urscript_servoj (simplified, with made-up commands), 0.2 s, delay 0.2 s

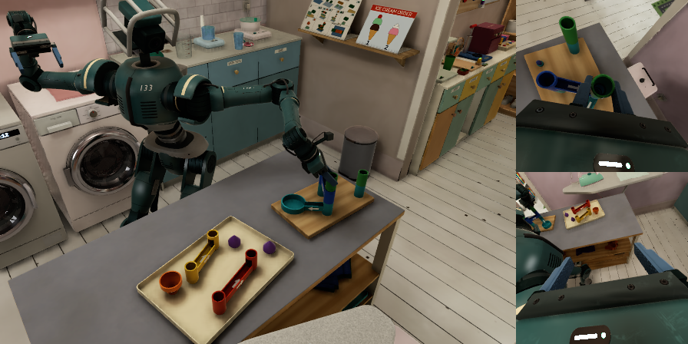R joints 58 78 11 124 -46 90 1, 265 -247 473, 41 73 -55, 89 -46 5, 110. L joints 86 128 -92 104 -131 86 94, 82 749 173, -27 61 -75, 91 41 0, 35. Torso joints 370. Base. Camera 1092 899 889, -76 -32 -57, -39 92 1
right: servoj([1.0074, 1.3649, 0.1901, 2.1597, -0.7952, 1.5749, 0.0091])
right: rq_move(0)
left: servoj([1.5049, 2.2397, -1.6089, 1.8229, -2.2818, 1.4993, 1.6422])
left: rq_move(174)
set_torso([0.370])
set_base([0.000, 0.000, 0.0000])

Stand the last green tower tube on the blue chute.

right: servoj([1.0523, 1.3919, 0.1298, 2.1601, -0.7834, 1.5494, -0.0019])
left: servoj([1.5082, 2.2226, -1.6512, 1.7895, -2.2665, 1.4678, 1.6435])
left: rq_move(255)
set_torso([0.369])
set_base([0.000, 0.000, -0.0001])
